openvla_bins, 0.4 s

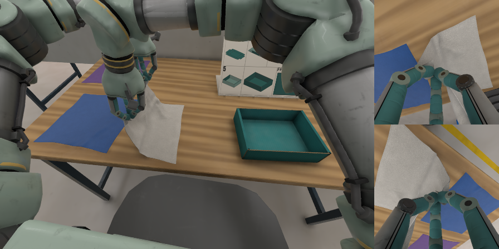R -167 -31 434, -15 63 76, -99 -14 -8, 0, tips 0 -4 147, 7 5 147, -8 2 147. L -153 -184 568, -1 66 75, 100 2 -1, 0, tips 0 4 148, 10 -7 147, -6 -5 147. Base. Head 9 49. Camera 1273, 0 -66 -75

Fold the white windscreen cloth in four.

110 143 134 130 116 138 3 128 128 128 128 128 128 128 128 128 110 144 133 129 128 137 0 128 128 128 128 128 128 128 128 128 128 128 128 128 128
